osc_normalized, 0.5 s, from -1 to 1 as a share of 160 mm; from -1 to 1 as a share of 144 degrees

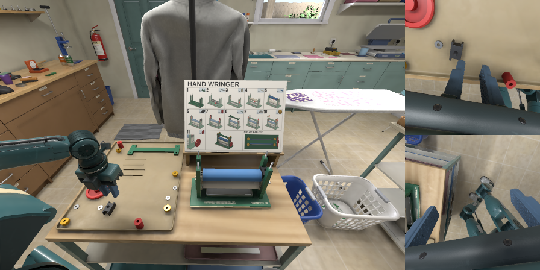R 336 -300 355, 0 0 -100, -69 -72 0, 110. L 295 432 105, 0 -1 -100, 24 -97 1, 24. Base. Head 21 36. Camera 110 32 579, 75 29 -59, 36 -93 0

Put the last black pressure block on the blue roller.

[0.000, 0.000, 0.000, 0.000, 0.000, 0.000, -1.00, -0.083, 0.156, -0.098, 0.000, 0.000, -0.002, 0.57, 0.000, 0.000, 0.000, 0.000, 0.000]
